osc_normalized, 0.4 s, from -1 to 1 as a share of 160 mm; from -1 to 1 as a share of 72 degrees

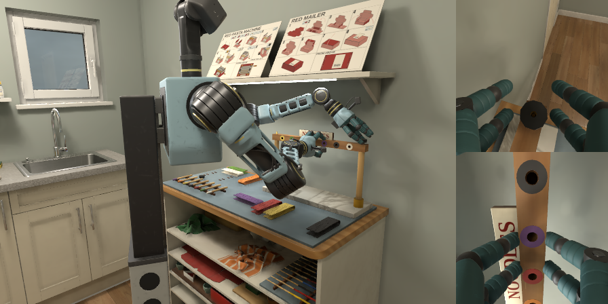R 600 185 1146, 86 50 1, 1 0 -100, 21, tips 19 -18 131, 19 19 131, -19 19 131, -19 -18 131. L 697 31 1188, 52 -54 -66, -73 -69 -1, 41, tips 19 29 131, 19 -28 131, -19 -29 131, -19 29 131. Base. Camera -85 -911 1368, 25 95 -20, 96 -26 -2

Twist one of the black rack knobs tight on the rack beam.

[0.001, -0.003, 0.000, 0.000, 0.000, 0.000, 0.89, 0.000, 0.000, 0.000, 0.000, 0.000, 0.000, 0.000, 0.000, 0.000, 0.000, 0.000, 0.000, 0.015, 0.036, 0.006, 0.000, -0.004, 0.616, 0.26, 0.000, 0.000, 0.000, 0.000, 0.000, 0.000, 0.000, 0.000, 0.000, 0.000, -0.007, 0.002, 0.000, 0.000, 0.000]
